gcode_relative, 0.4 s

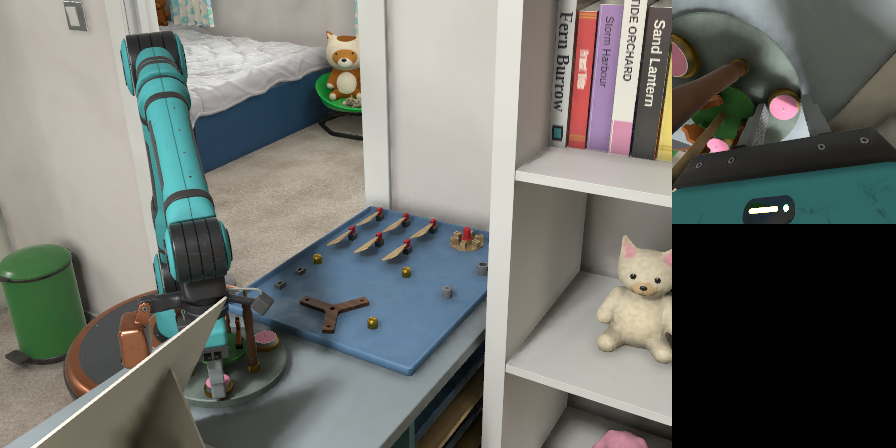R 598 -479 818, 0 0 -100, 68 -73 0, 47. Camera 1266 -1148 1494, -49 76 -42, 85 52 -6

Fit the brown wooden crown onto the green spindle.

G91 G1 X0.1 Y0.7 Z5.4 A0.0 B0.0 C0.0 S51.7
